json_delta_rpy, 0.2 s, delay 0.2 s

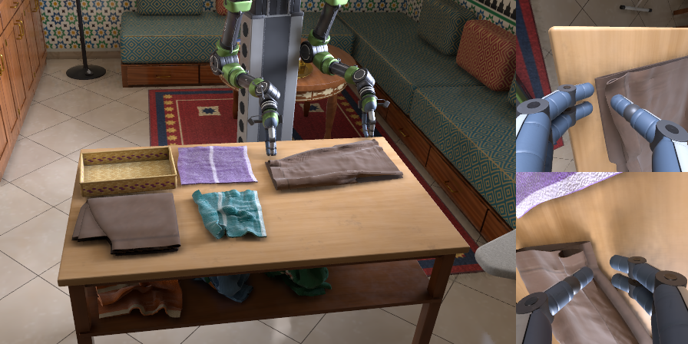R 450 -235 34, 49 -10 -87, -81 32 -50, 18, tips 0 -18 145, 12 17 146, -12 17 147. L 435 205 34, 49 -11 -86, 81 -32 50, 18, tips 0 18 145, 12 -17 147, -12 -17 147. Base. Camera 2071 -1035 1036, -78 36 -52, 39 92 5

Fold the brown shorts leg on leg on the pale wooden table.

{"right": {"position": {"x": 0.7, "y": 0.3, "z": 15.3}, "rotation": {"roll": 1.0, "pitch": 3.4, "yaw": -0.6}}, "left": {"position": {"x": 1.6, "y": 0.2, "z": 14.9}, "rotation": {"roll": 1.4, "pitch": 2.7, "yaw": -1.0}}}
